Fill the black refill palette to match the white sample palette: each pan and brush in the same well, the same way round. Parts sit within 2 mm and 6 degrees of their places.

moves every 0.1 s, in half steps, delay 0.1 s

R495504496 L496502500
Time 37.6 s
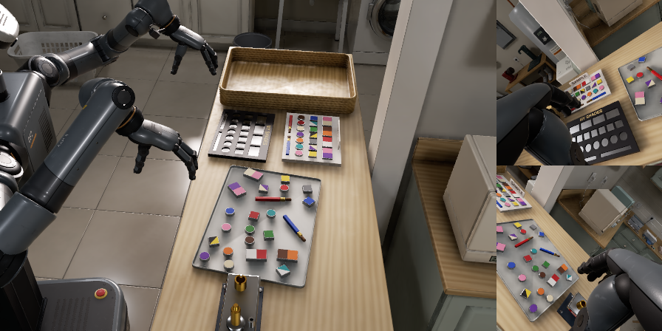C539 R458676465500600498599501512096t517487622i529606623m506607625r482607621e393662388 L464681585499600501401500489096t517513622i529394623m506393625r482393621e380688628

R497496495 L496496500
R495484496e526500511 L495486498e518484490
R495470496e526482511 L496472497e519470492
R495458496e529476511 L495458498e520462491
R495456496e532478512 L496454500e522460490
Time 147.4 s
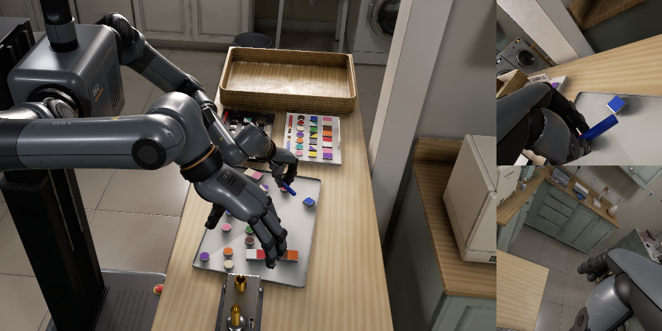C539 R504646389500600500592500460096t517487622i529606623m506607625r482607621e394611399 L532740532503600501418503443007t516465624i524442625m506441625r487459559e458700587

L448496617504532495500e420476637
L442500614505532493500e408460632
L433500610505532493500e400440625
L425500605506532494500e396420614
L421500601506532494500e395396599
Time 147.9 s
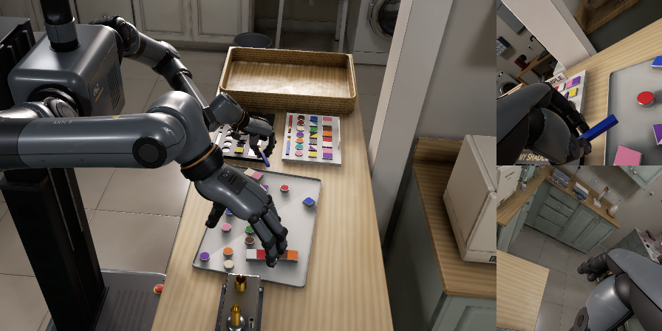C539 R504645389500600500592500460096t517487622i529606623m506607625r482607621e394611399 L516740563510599503405510471007t516465624i524442625m506441625r487459558e435692624

L416500596506532494500e398372584
L411500592509532495500e412348564
L412502580509530495500
L417502568507528496500
L423514556505524497500
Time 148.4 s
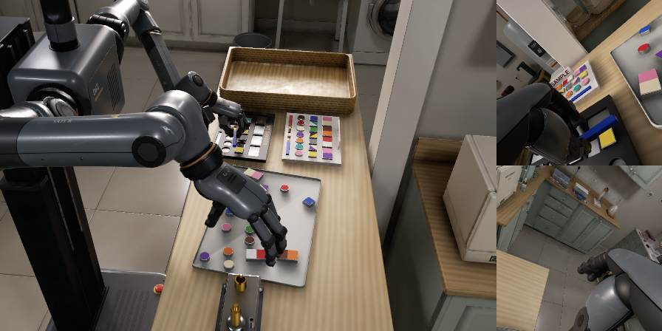C539 R504645390500600500592500460096t517487622i529606623m506607625r482607621e394611399 L492739588517598506401517501007t516465624i524442625m506441625r487459558e410655644

L430530547505520497500
L450536534504514498500
L478534519
L498524508
hold
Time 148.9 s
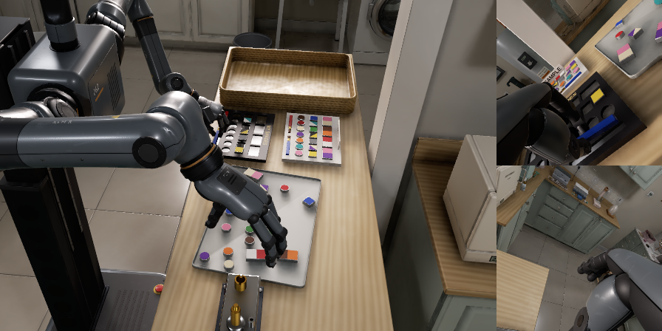C539 R504645389500600500592500460096t517487622i529606623m506607625r482607621e394611399 L479747596519598507403518515007t516465624i524442625m506441625r487459558e407639644

hold
hold
L500504500500498500500
L500510500503496501500
L500512500
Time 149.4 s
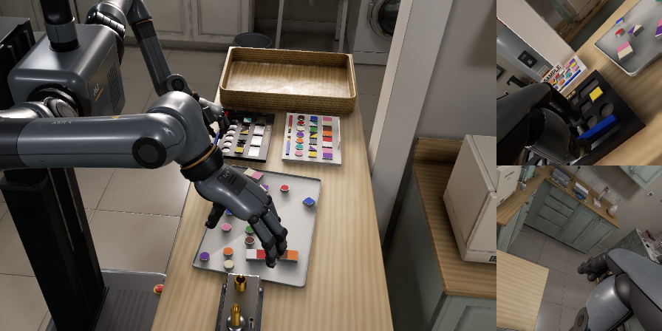C539 R504645389500600500592500460096t517487622i529606623m506607625r482607621e394611399 L479748596519598507403518514007t516465624i524442625m506441625r487459558e406642644

L500508500
L500504500
hold
hold
hold
L496500500501498497500
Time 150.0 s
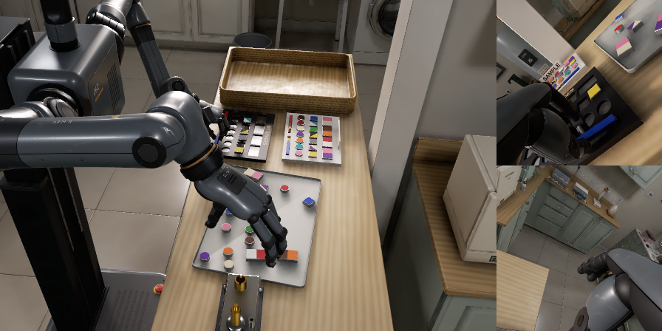C539 R504645389500600500592500460096t517487622i529606623m506607625r482607621e394611399 L479750596518598509402517513007t516465624i524442625m506441625r487459558e404645644

L493500499
L496502497502500504500
L502502495502500512500
L503502494502498517500
L504502495501498518500
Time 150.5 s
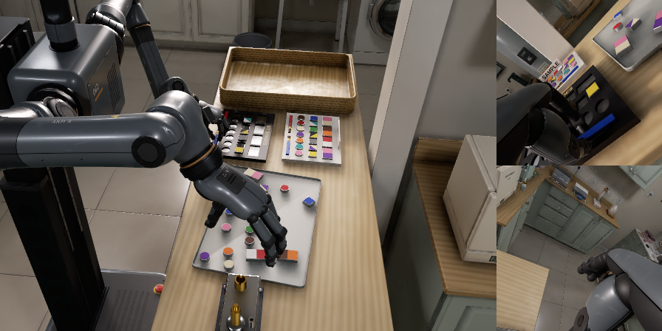C539 R504645389500600500592500460096t517487622i529606623m506607625r482607621e394611399 L478750596515598510402514513007t516465624i524442625m506441625r487459558e404646644

L505504497501498518500
L504504500501498518500
L502502499500500512500
hold
Lt503492498m500504498r500499499
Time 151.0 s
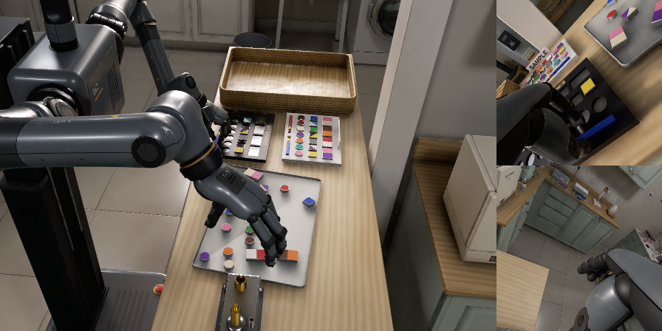C539 R504645389500600500592500460096t517487622i529606623m506607625r482607621e394611399 L479750596501599511401499511007t516465624i524442625m506441625r487459558e409644644

hold
Lt502494499i500504499m500503499
Lt500498500i500501500m500501500r500500501
Lt499500500i500499500m500499500r500501501
Lt500501500i500498500m500498500
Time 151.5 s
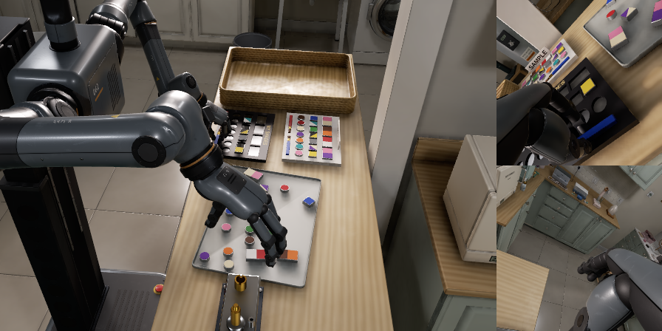C539 R504645389500600500592500460096t517487622i529606623m506607625r482607621e394611399 L479750596500599511401499511008t516466624i524442625m506441625r487458558e409644644

Lt500501499i500497500m500497500
Lt500502499i500497500m500497500
L500502500t500502499i500496500
Lt500502500m500499500
Lt500503500i501494500m500499500
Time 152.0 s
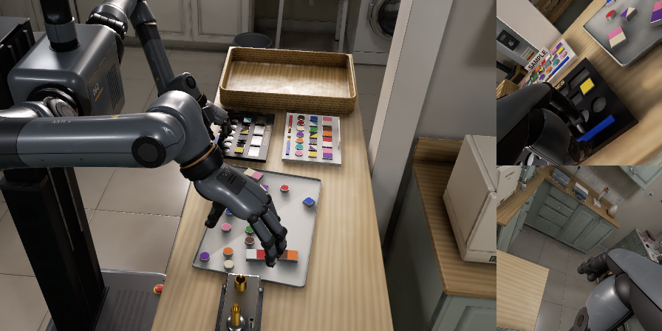C539 R504645389500600500592500460096t517487622i529606623m506607625r482607621e394611399 L479751595500599510401499511013t516468624i525440624m506437625r487459559e409644644

Lt501502500i501494501r500501504
L500500500t501501500i501494501r500501506
L500488500
L500480500t500499500r500500504
L500484500t500499500i500502500
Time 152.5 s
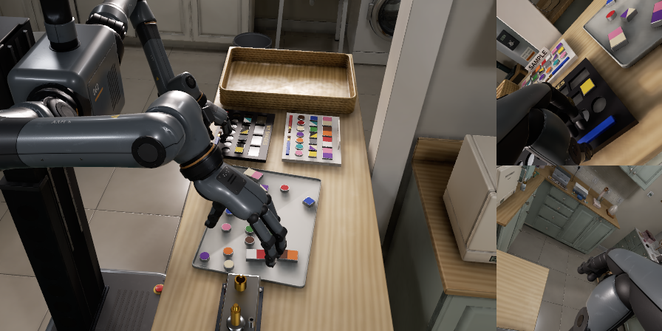C539 R504645389500600500592500460096t517487622i529606623m506607625r482607621e394611399 L479750595500599510401499511019t517471624i525434625m506437625r487460564e409643644

Lr500500502
Li500503500
hold
hold
hold
L508478493500502500500t500499500i500502500m500501500
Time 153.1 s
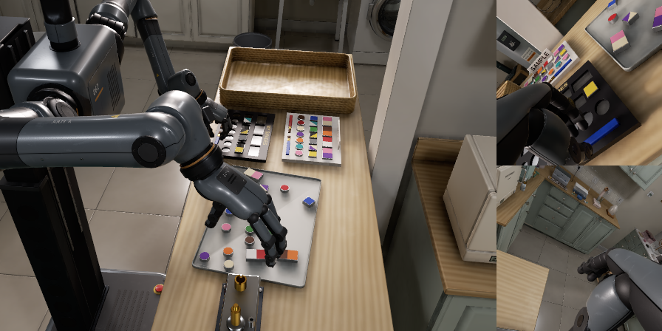C539 R504645389500600500592500460096t517487622i529606623m506607625r482607621e394611399 L479748595500599510401499511017t517470624i525436625m506437625r487460567e410640644

L520458482500506500500
L546462459498514501500i500501499
L570474432497522504500
L578486414497526504500
L576496406496528502500
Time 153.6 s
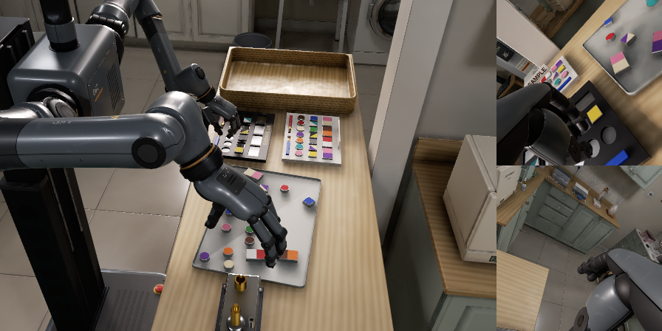C539 R504645389500600500592500460096t517487622i529606623m506607625r482607621e394611399 L489740587500600509402498521015t517469624i525438624m506437625r487460567e413644644

L571500400496530502500
L564498396496530502500e578580468
L556498394496530502500e583566459
L550498391496530500500e581558451
L541498388496528500500
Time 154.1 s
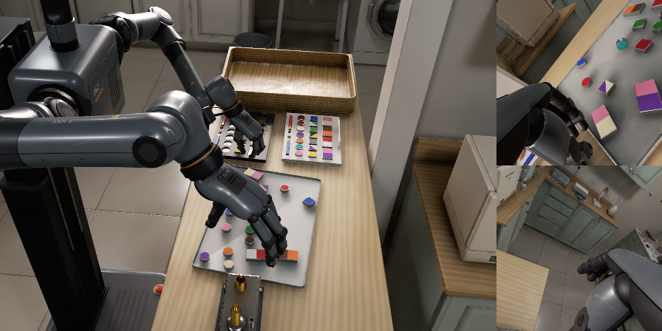C539 R504645389500600500592500460096t517487622i529606623m506607625r482607621e394611399 L507740559499600506412496547015t517469624i525438624m506437625r487460567e432670637

L533498386494528501500
L527498383494528501500
L521500384496528500500
L512502398496524500500
L505506417496518500500
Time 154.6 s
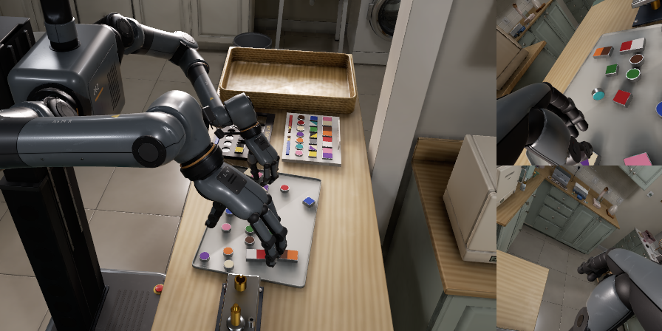C539 R504645389500600500592500460096t517487622i529606623m506607625r482607621e394611399 L516740527499600502428498570015t517469624i525438624m506437625r487460567e452682620

L501514452497510499500
L500522484
L502514499
hold
hold
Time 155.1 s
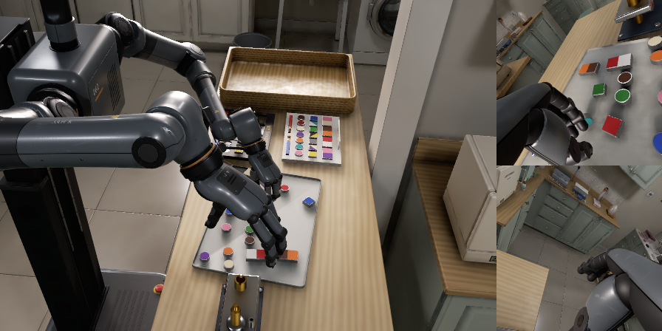C539 R504645389500600500592500460096t517487622i529606623m506607625r482607621e394611399 L517744515499600501435499576015t517469624i525438624m506437625r487460567e457686611

hold
hold
L498504501500502500500
L498516501
L498528501
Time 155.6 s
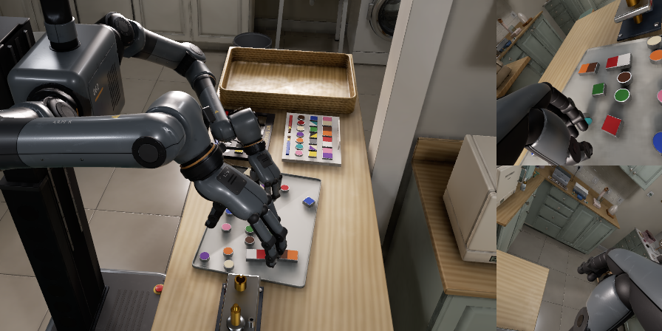C539 R504645389500600500592500460096t517487622i529606623m506607625r482607621e394611399 L517744515499600501435499576015t517469624i525438624m506437625r487460567e457686611

L499532498
L501528497
L509516491
L515504482
L516498480
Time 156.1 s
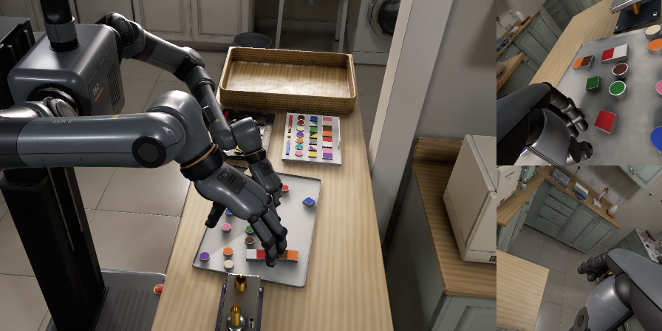C539 R504645389500600500592500460096t517487622i529606623m506607625r482607621e394611399 L518751513499600501435499576015t517469624i525438624m506437625r487460567e457689609

L514496481
L514496483
L514494483
L514494483
L515494485
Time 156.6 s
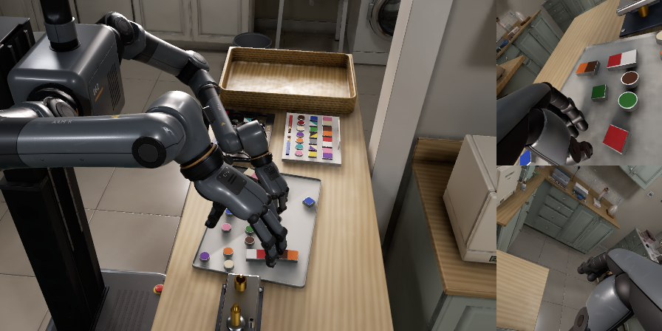C539 R504645389500600500592500460096t517487622i529606623m506607625r482607621e394611399 L522750508499600501435499576015t517469624i525438624m506437625r487460567e460689604

L507484492e511490496
L500472500t500503500i500497500m500497500e508484510
L492458511t500509500i501491501m500491500
L488448516t500510500i501490501m500490500
L490464510i501493500
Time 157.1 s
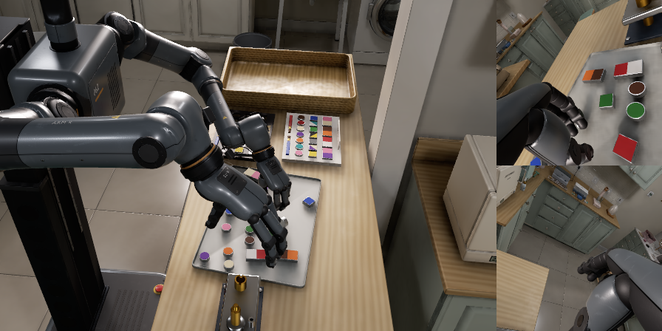C539 R504645389500600500592500460096t517487622i529606623m506607625r482607621e394611399 L522742508499600501435499576025t517474624i525432625m506432625r487460567e463686604

hold
hold
hold
hold
hold
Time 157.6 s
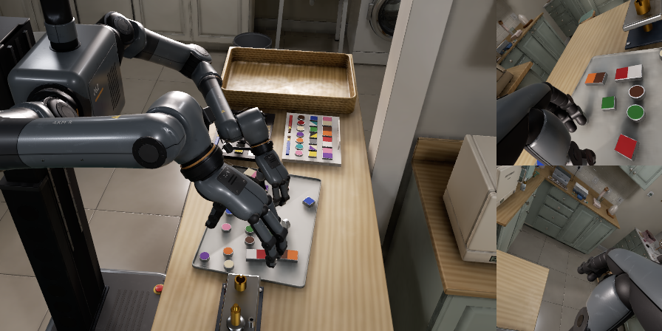C539 R504645389500600500592500460096t517487622i529606623m506607625r482607621e394611399 L521740509499600501435499576035t517479624i526427625m506427625r487460567e462685606

hold
L515506485499502498500t500502500i500498500m500499500
L531512469498502496500t500504500i500496500m500496500
L537516464495502496500
L536516466
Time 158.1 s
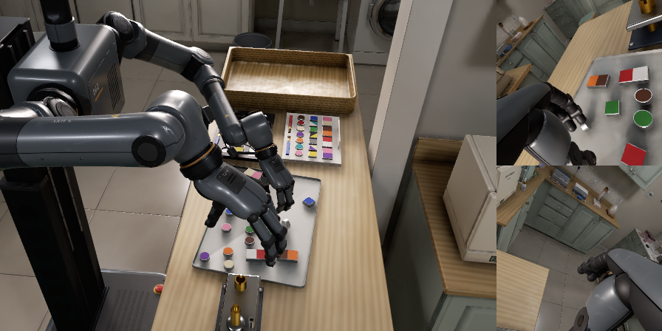C539 R504645389500600500592500460096t517487622i529606623m506607625r482607621e394611399 L526741505501600500436501577040t516481624i526425625m506425625r487460567e464686602

L535514467496500497500
L531512469495500496500
L519508480
hold
hold
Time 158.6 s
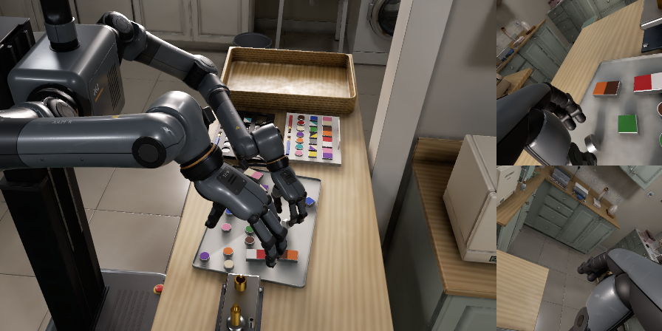C539 R504645389500600500592500460096t517487622i529606623m506607625r482607621e394611399 L533745497503600497437504577043t516483624i526423625m506423625r487460567e468687593

hold
hold
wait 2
L501500502
hold
hold
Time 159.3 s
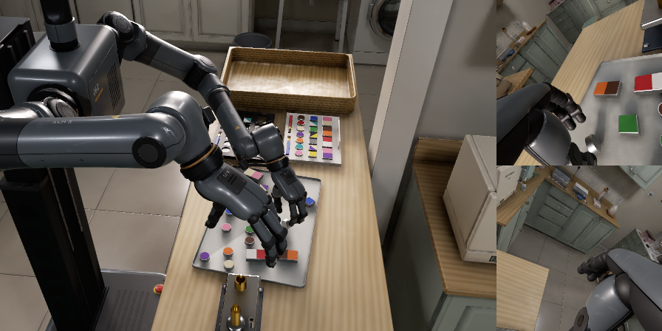C539 R504645389500600500592500460096t517487622i529606623m506607625r482607621e394611399 L533745498503600497437504577043t516483624i526423625m506423625r487460567e468687593

hold
L499516498500502500500
L498532496
L498534496
L500528500
L498516501
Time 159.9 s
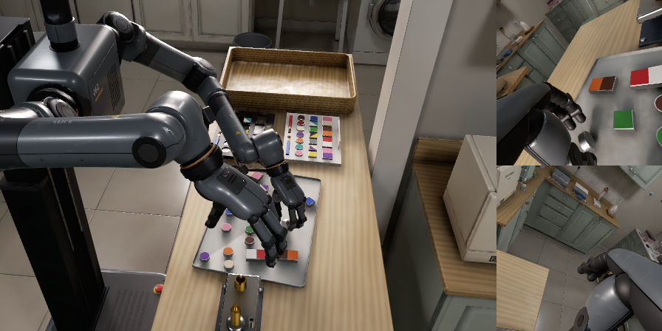C539 R504645389500600500592500460096t517487622i529606623m506607625r482607621e394611399 L533750497503600497437504578043t516483624i526423625m506423625r487460567e467689591

hold
hold
Lt500496500i500502500m500503500
Lt500494500i500505500m500506500
Lt500494500
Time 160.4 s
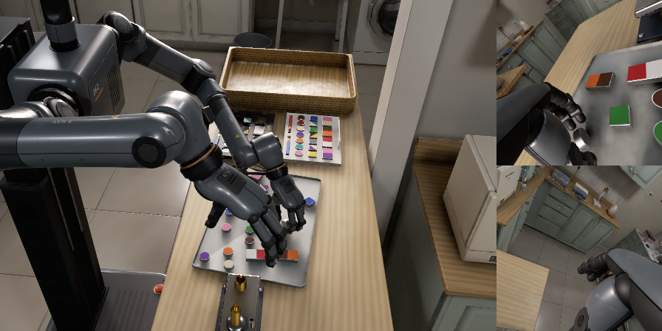C539 R504645389500600500592500460096t517487622i529606623m506607625r482607621e394611399 L533752497503600497437505578040t517481624i526424625m506425625r487460567e466690591

Lt500495500i500505500m500506500
Lt500496500i500505500m500506500
Lt500496500m500506500
Lt500496500i500505500m500506500
Lt500496500i500505500m500506500
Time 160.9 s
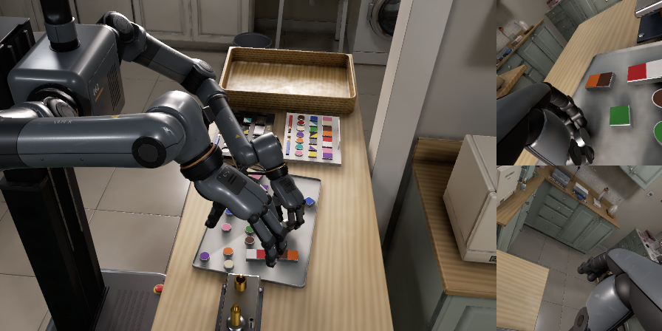C539 R504645389500600500592500460096t517487622i529606623m506607625r482607621e394611399 L533752497503600497437505578024t517474624i525432625m506434625r487460567e466690591

Lt500501500i500499500m500506500
L500500500i500499500m500506500
Lm500506500
Lm500506500
Lm500507499
